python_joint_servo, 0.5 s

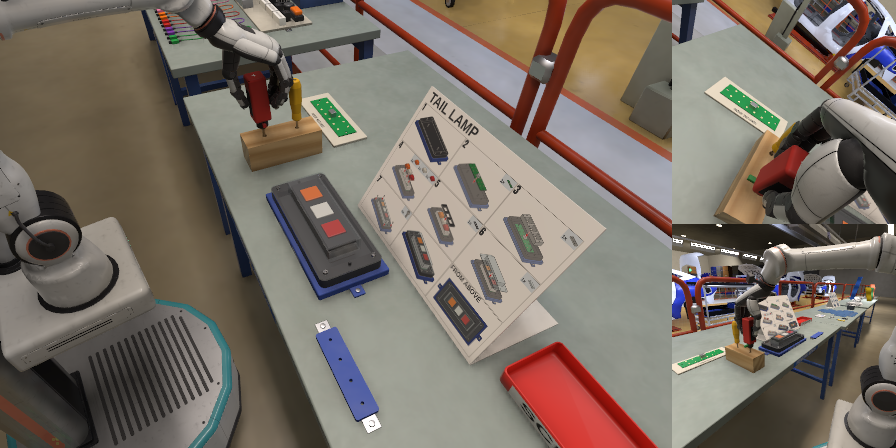R joints -3 -13 106 -26 60 0, 568 24 1022, 0 0 -100, 99 -16 0, 42, tips 22 32 176, 30 94 178, 6 95 178, -18 92 173, -39 96 155. Torso joints 322. Base. Camera 206 -824 1533, 39 58 -72, 83 -56 0
arm.servo_j([-0.060, -0.219, 1.841, -0.447, 1.045, 0.002])
arm.gripper.move(0.042)
arm.move_thumb(0.022, 0.032, 0.176)
arm.move_index(0.030, 0.094, 0.178)
arm.move_middle(0.006, 0.095, 0.178)
arm.move_ring(-0.018, 0.092, 0.173)
arm.move_little(-0.039, 0.096, 0.155)
torso.move(0.322)
base.move(0.000, 0.000, 0.000)

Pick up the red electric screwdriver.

arm.servo_j([-0.061, -0.219, 1.842, -0.447, 1.046, 0.002])
arm.gripper.move(0.021)
arm.move_thumb(0.025, 0.074, 0.164)
arm.move_index(0.029, 0.069, 0.171)
arm.move_middle(0.007, 0.081, 0.174)
arm.move_ring(-0.018, 0.086, 0.173)
arm.move_little(-0.039, 0.089, 0.155)
